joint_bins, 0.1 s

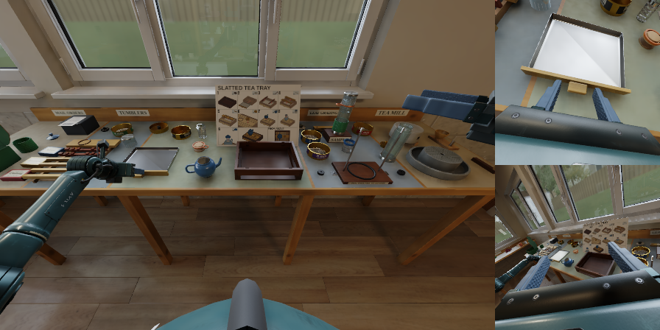R joints 11 53 32 124 -81 60 -8, 439 -312 1205, 77 64 -7, 63 -77 -12, 110. L joints 37 42 -21 66 -133 51 -2, 653 453 846, 70 0 -71, 0 -100 0, 60. Torso joints 378. Base. Head 0 39. Camera 115 0 1317, 78 0 -63, 0 -100 0

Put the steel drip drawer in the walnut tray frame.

128 128 128 128 128 128 128 255 129 126 127 122 128 124 125 139 128 128 128 128 128 128
